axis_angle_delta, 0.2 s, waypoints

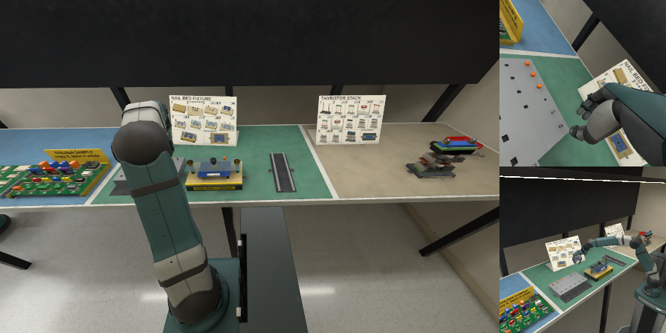R 317 -598 173, -1 1 -100, 38 -93 -1, 24, tips 15 27 124, 21 66 125, 4 66 125. Base. Head -92 43. Camera -62 90 648, -2 -73 -68, -100 3 0

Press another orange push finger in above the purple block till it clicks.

position: 5.8 -1.0 -0.8; rotation: -0.13 -0.12 0.98 4.1; gripper: 2.4; thumb: 0.0 0.1 0.0; index: 0.0 -0.1 0.0; middle: 0.0 0.0 0.0
base: 0.0 0.0 0.0
